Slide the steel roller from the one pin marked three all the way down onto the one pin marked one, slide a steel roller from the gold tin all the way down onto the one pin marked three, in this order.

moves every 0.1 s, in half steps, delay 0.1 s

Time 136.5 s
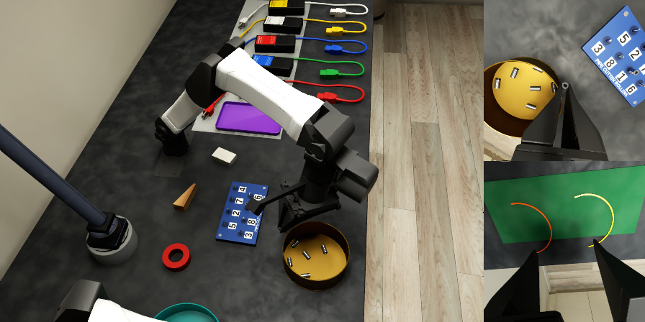C549 R500668277496600501516500599075 L505677362471594483454502589008

L451500523480496531500
L453502523480496531500
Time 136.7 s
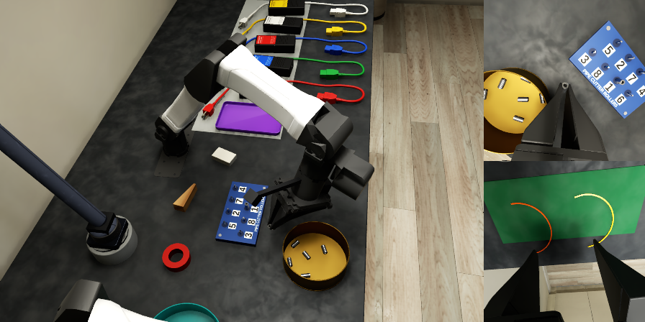C549 R500668277496600501516500599075 L501678364463590479453502588008

L455510523482496531500
L457520521482498531500
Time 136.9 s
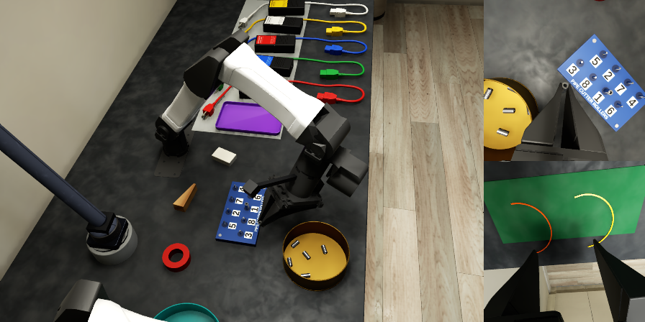C549 R500668277496600501516500599075 L497679367453584473452501588008

L467526516483498525500
L479530509487496519500
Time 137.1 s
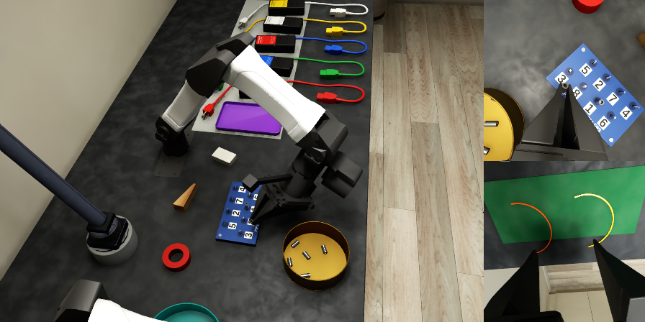C549 R500668277496600501516500599075 L492681369445577468451501587008

L490524503493498510500
L494514502496498506500
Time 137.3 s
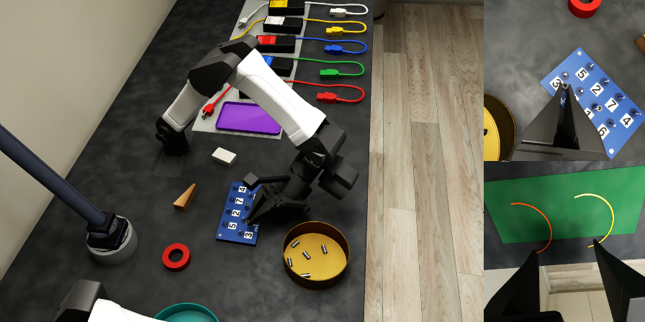C549 R500668277496600501516500599075 L490684370441573464450502587008

hold
L500504500
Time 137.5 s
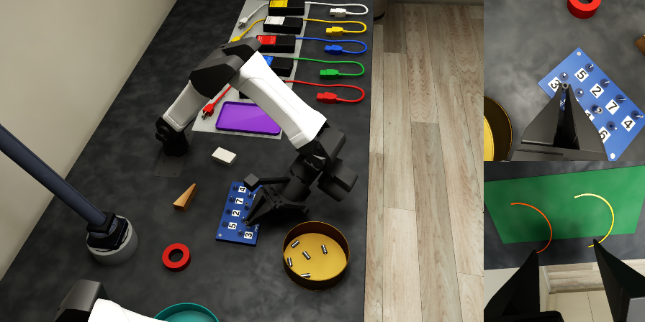C549 R500668277496600501516500599075 L490684370441572464449502586008

hold
hold
L508508500502500500500
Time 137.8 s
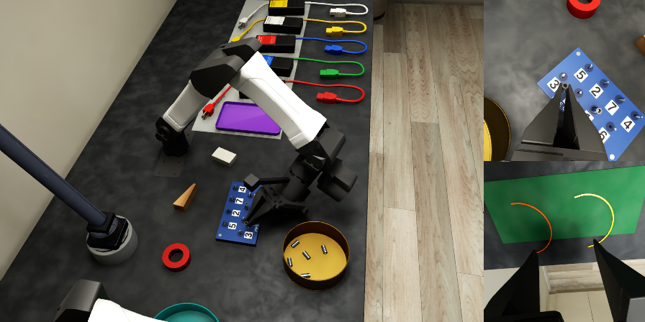C549 R500668277496600501516500599075 L490684370441572464449501586008

L510514499506500500500
L508516498506502500500
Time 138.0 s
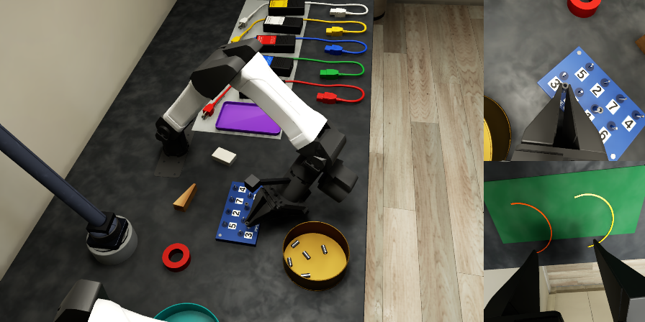C549 R500668277496600501516500599075 L491685370441572465450501586008

L504516498504502500500
hold
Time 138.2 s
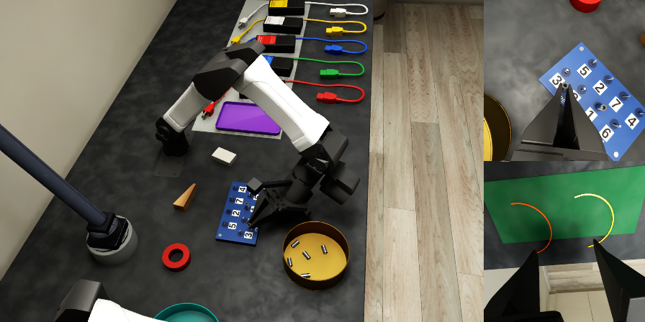C549 R500668277496600501516500599075 L491687369441573467450499587008

L500506498
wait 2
L500506498502500500516
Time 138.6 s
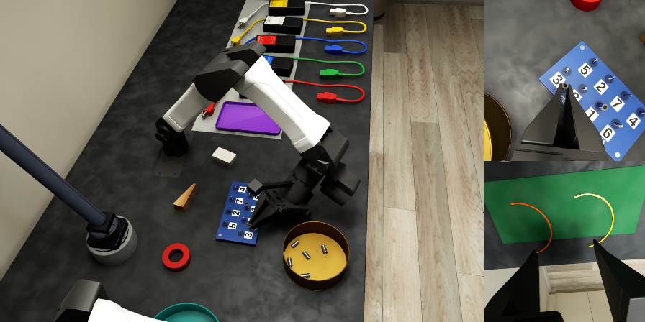C549 R500668277496600501516500599075 L491687369441573467450499587008

hold
hold
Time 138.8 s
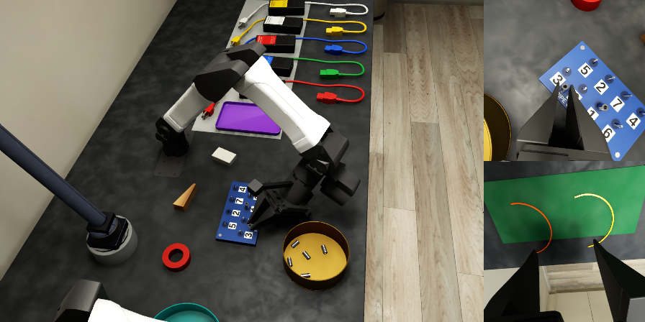C549 R500668277496600501516500599075 L492687369441573466450499587023

hold
hold
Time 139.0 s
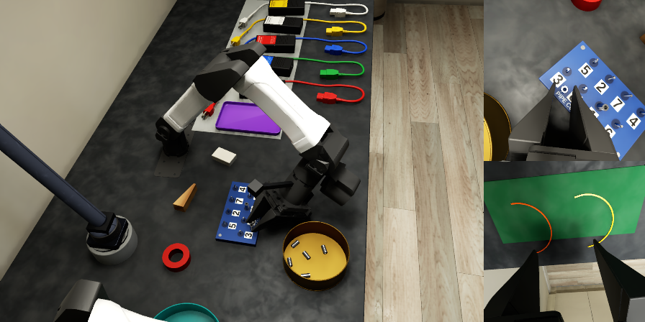C549 R500668277496600501516500599075 L492687369441573466450499587024

hold
L500498500507502488500
L502492502515500475500
L502486502516500465500
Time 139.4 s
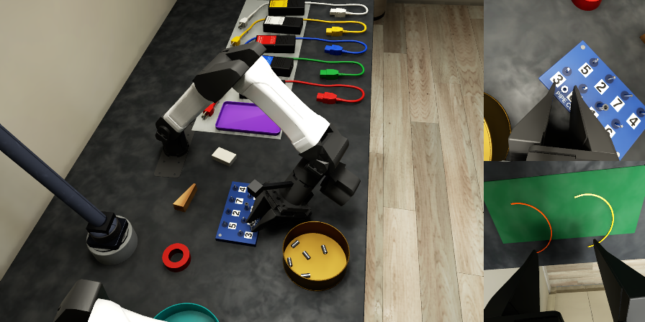C549 R500668277496600501516500599075 L492687369442575468450499587024

L502488500516500465500
L500492500516500465500
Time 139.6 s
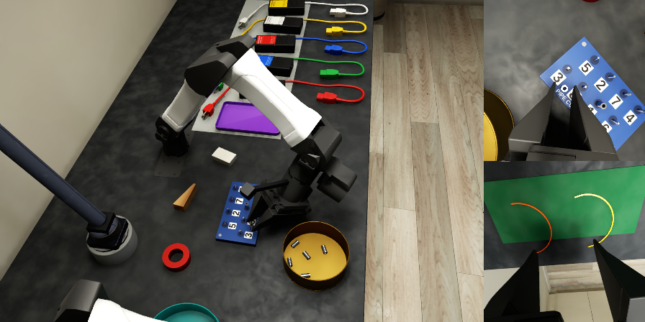C549 R500668277496600501516500599075 L492685370454584473450500587024

L498494500518500467500
L496494500518500467500
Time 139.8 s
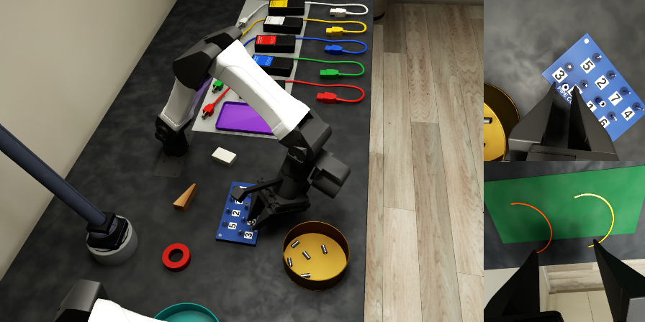C549 R500668277496600501516500599075 L492685369461589477450501587024

L496496500518500467500
L496498500516498467500
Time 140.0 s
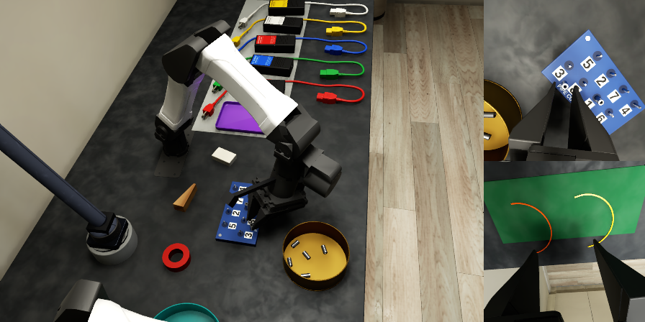C549 R500668277496600501516500599075 L491685369471594483450501587024

L496500500516498467500
L496502500518500467500
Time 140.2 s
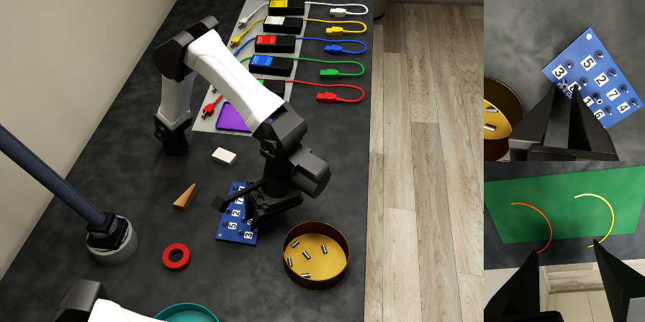C549 R500668277496600501516500599075 L491685369485598489450501587024

L498504500516500469500
L500502500509500479500
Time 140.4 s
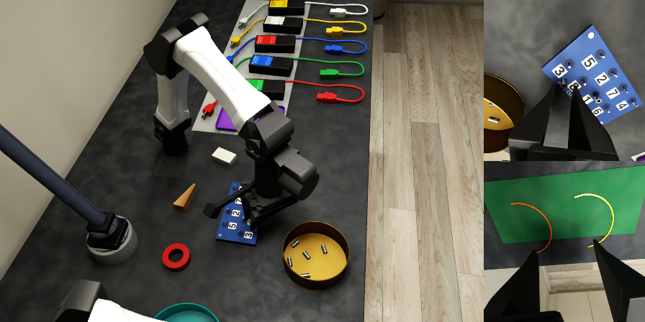C549 R500668277496600501516500599075 L490685369493600494450501587024

L500500502503500490500
hold
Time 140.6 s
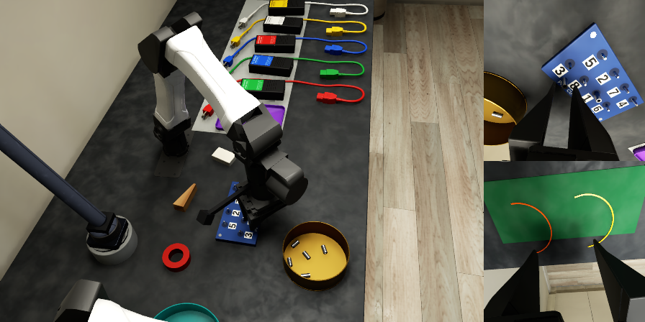C549 R500668277496600501516500599075 L490685369501600498450502587024

hold
L502512504500500500500
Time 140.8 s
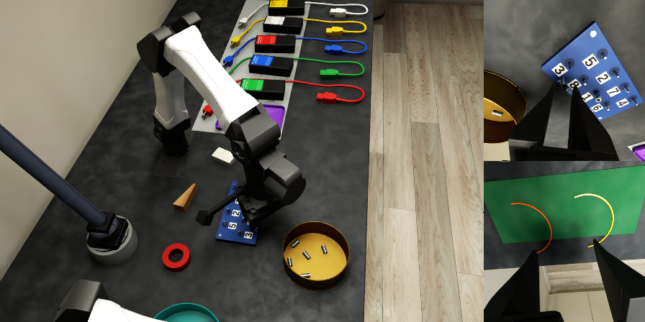C549 R500668277496600501516500599075 L490685370502600499450502587024

L504522506502500500500
L502526504502500500500
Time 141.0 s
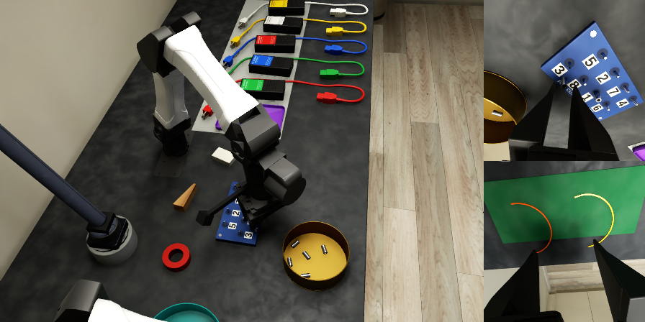C549 R500668277496600501516500599075 L491686370502600499450502587024

L500520500
L498516500
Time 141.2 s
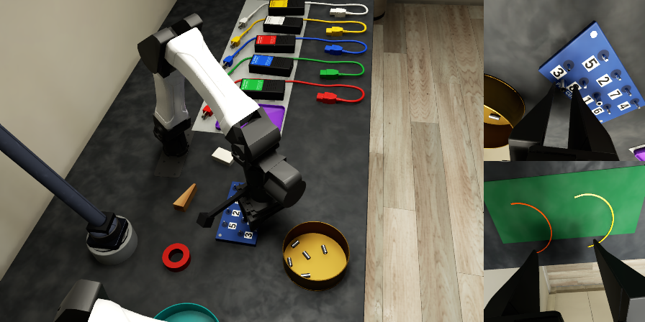C549 R500668277496600501516500599075 L491688370502600499450502587024

hold
L502506502
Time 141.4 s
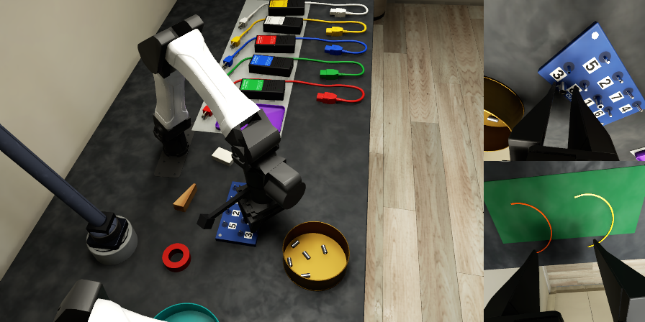C549 R500668277496600501516500599075 L490689370502600499451502587024

hold
L500504500500498500476
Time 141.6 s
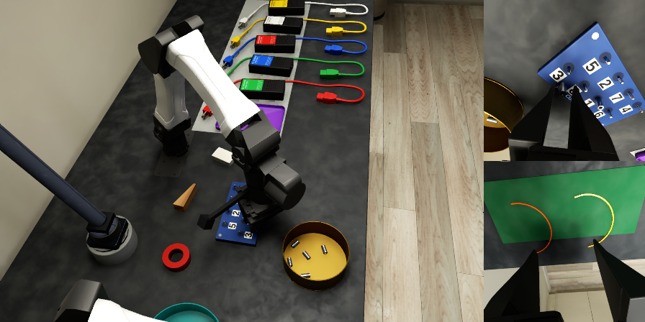C549 R500668277496600501516500599075 L491690370502600499450502587024

hold
L500504500502500500500
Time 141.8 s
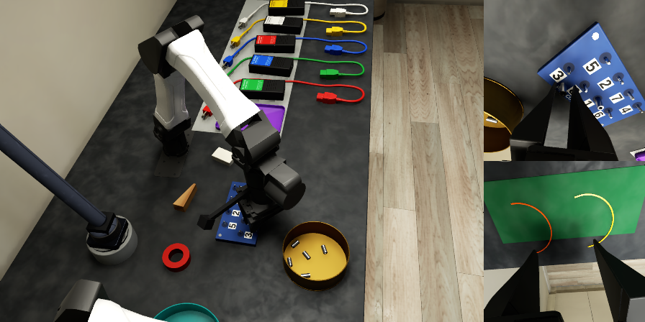C549 R500668277496600501516500599075 L491690370502600499450502586011

L500504500
hold
hold
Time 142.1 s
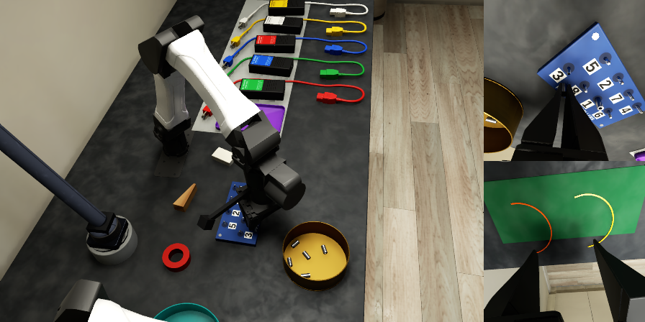C549 R500668277496600501516500599075 L490690370502600499450501587008

L502480502
L502458502500502498500
L488452493496516498500
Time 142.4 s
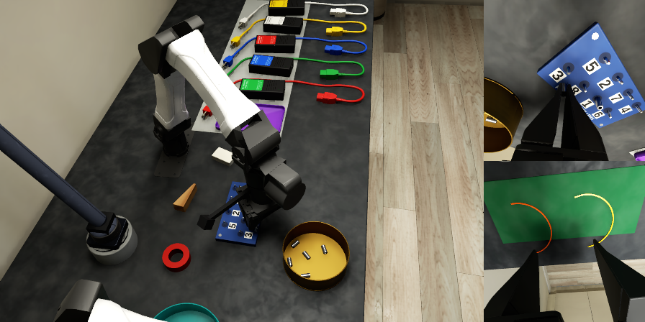C549 R500668277496600501516500599075 L491689370501600500450501586008

L473462486496530498500
L465482482496536498500
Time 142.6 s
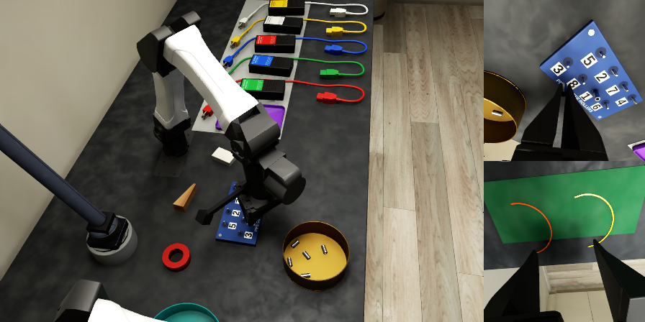C549 R500668277496600501516500599075 L490684370501600499453502588008

L467500484496534496500
L477510491498522498500
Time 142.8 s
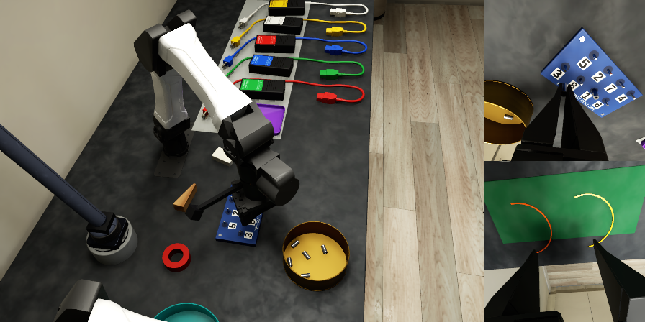C549 R500668277496600501516500599075 L486683368502600498464503593008

L490514497500510500500
hold
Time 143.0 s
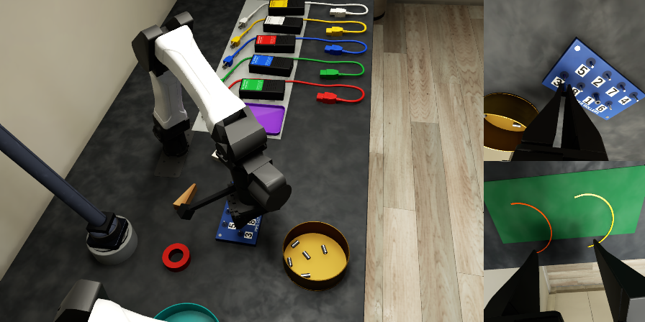C549 R500668277496600501516500599075 L484684367502600497473504596008

L498506500
hold
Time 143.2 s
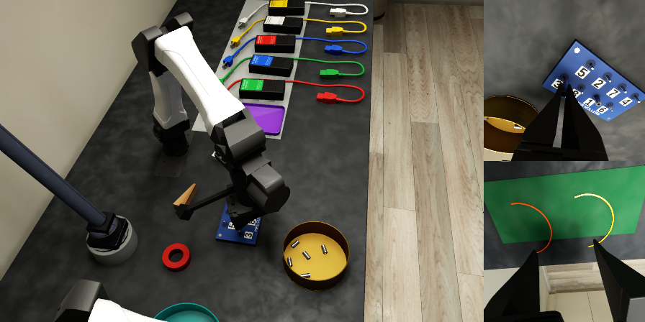C549 R500668277496600501516500599075 L484684367502600497473504596008

L498506500
hold
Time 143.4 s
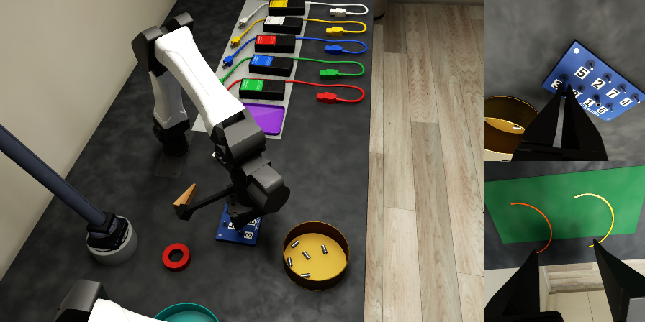C549 R500668277496600501516500599075 L483684367502600497473504596008

L502506502
L504510504500498502500
L500512500
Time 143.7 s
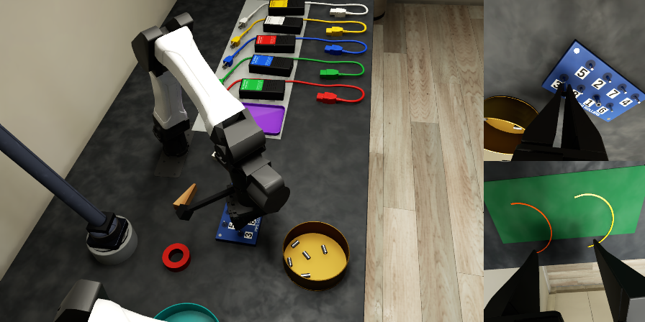C549 R500668277496600501516500599075 L484685367502600497473504596008

L498512498
L498512498500500500500
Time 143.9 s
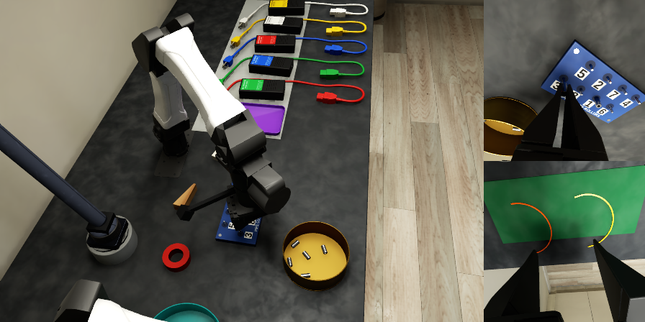C549 R500668277496600501516500599075 L484685367501600497473504596008

L498512498
L498512496
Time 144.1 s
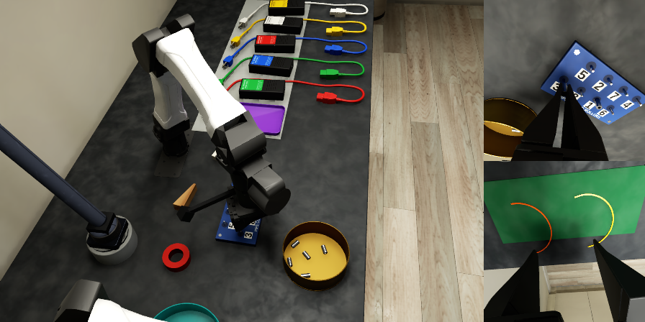C549 R500668277496600501516500599075 L484686367502600497473504596008

L496512498
hold
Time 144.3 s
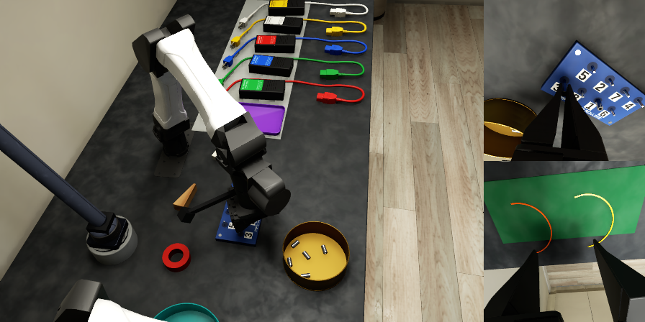C549 R500668277496600501516500599075 L484687367502600497473504596008

hold
hold
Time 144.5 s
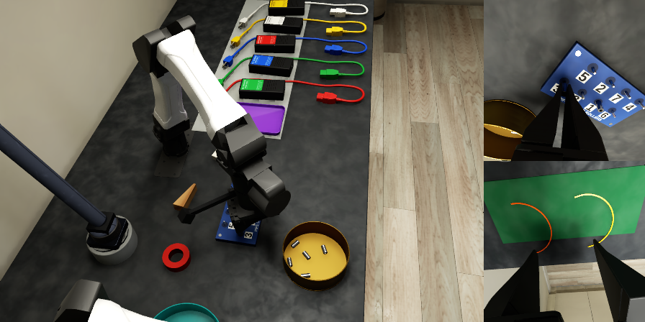C549 R500668277496600501516500599075 L484687367502600496473504596008

L498514500502502500500
L498522500
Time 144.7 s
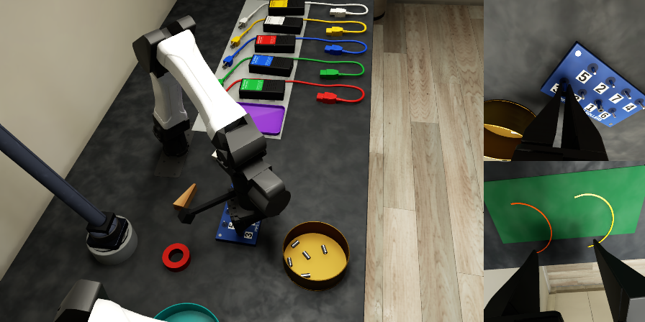C549 R500668277496600501516500599075 L484688367502600497473504596008

L498522500
L498514500
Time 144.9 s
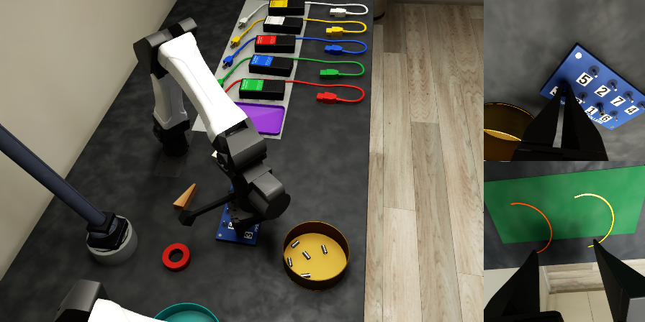C549 R500668277496600501516500599075 L484690367502600497473503596008

L498510500502500500500
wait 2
L498512500500500500522
hold
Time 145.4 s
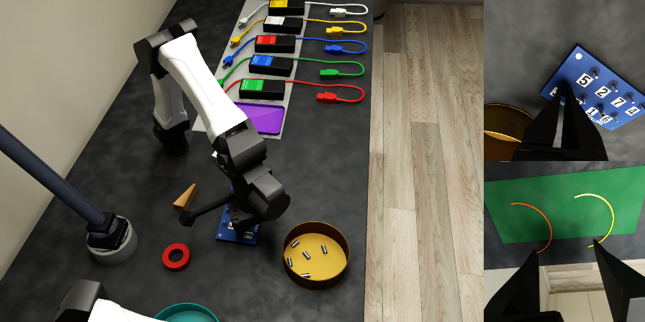C549 R500668277496600501516500599075 L484690367503600497473503596008

hold
L500506500502500500500
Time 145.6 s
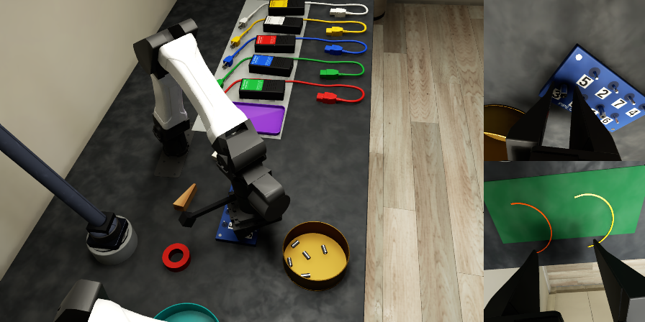C549 R500668277496600501516500599075 L484690367502600497473504596030

hold
hold
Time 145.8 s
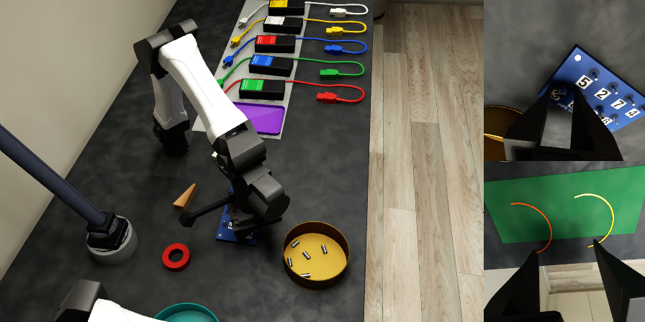C549 R500668277496600501516500599075 L484691368502600498473503596030

hold
L502474500
L504448504498500498500
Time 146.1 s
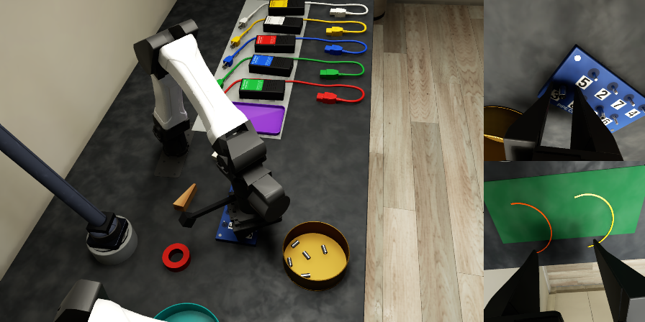C549 R500668277496600501516500599075 L484691367502600497473503596030

L502430506498500498500
L499428512
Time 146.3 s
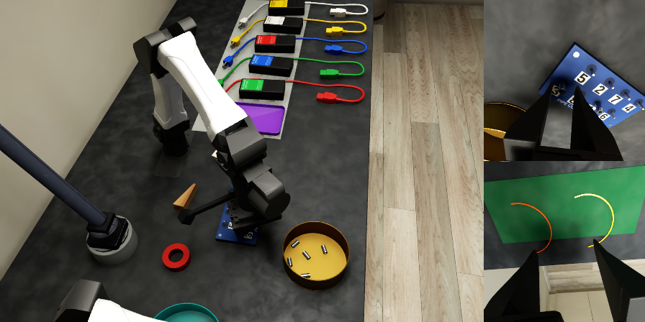C549 R500668277496600501516500599075 L484687368502600497473503596030

L495430514
L493440512
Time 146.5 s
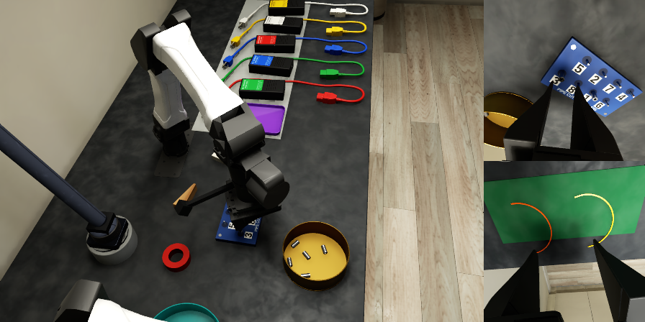C549 R500668277496600501516500599075 L484680369502600497473503596030

L494462508
L498482504
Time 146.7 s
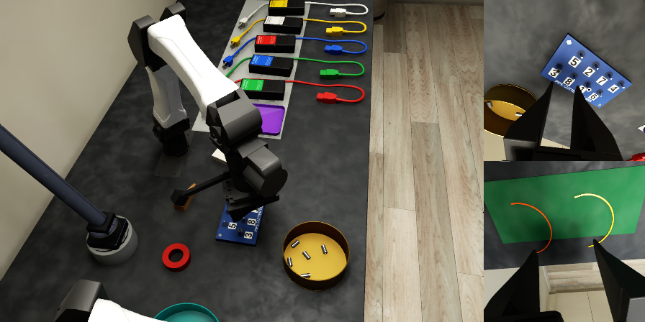C549 R500668277496600501516500599075 L483673370502600497473503596030

hold
hold
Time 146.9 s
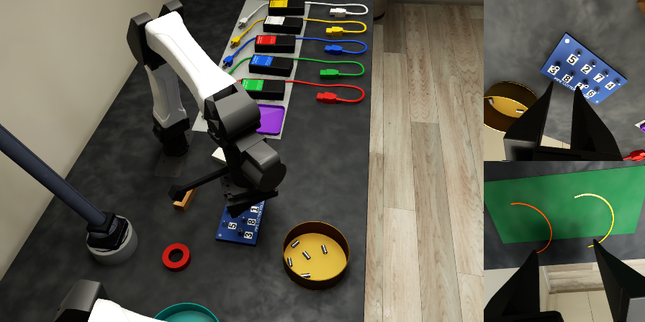C549 R500668277496600501516500599075 L482673370502600497473503596030

hold
hold
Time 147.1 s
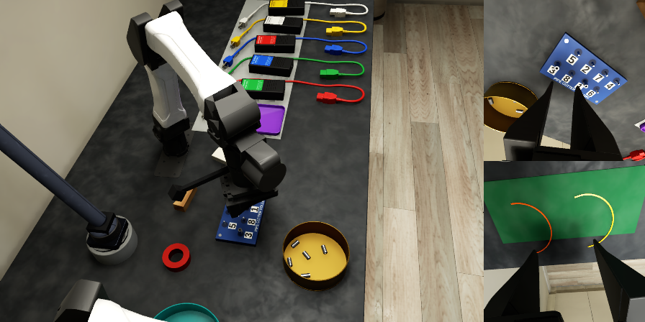C549 R500668277496600501516500599075 L482673371502600497473503596030

hold
hold
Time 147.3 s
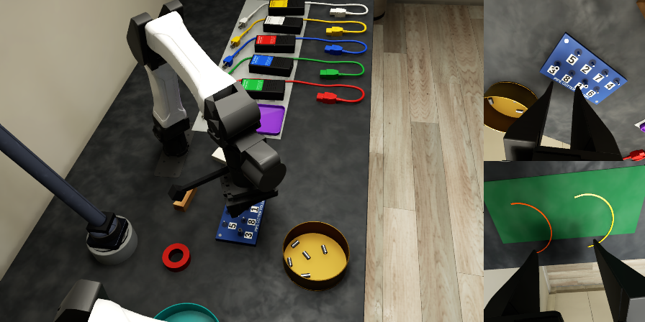C549 R500668277496600501516500599075 L482673371502600497473503596030

hold
hold
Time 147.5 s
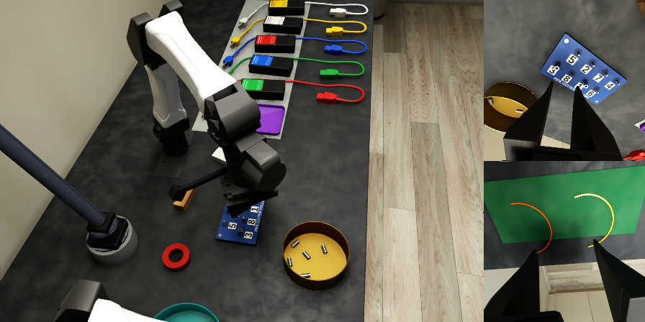C549 R500668277496600501516500599075 L482673371502600497473503596030

done
